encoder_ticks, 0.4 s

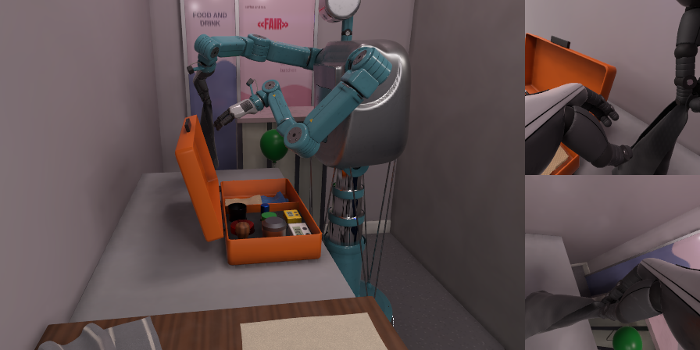R joints 107 -4 -102 49 78 -116 105, 545 -98 1143, -24 -10 -96, 43 -90 -1, 0, tips 16 39 126, 21 51 126, 4 48 126. L joints 43 -2 -62 108 -24 -108 126, 494 -34 1066, 64 -42 -65, -55 -84 0, 44, tips 15 -17 124, 21 -76 126, 4 -76 125. Torso joints 377. Base. Camera 543 1402 1340, -13 -94 -31, -99 14 0
3261,2003,892,2610,2939,731,3238,0,16,39,126,21,51,126,4,48,126,2540,2030,1337,3276,1779,823,3477,44,15,-17,124,21,-76,126,4,-76,125,377,0,0,2048

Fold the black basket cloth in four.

3271,2013,859,2635,2981,739,3296,0,17,54,121,20,42,123,5,43,124,2615,2030,1338,3235,1844,815,3504,44,15,-17,124,21,-76,126,4,-76,125,377,0,0,2048
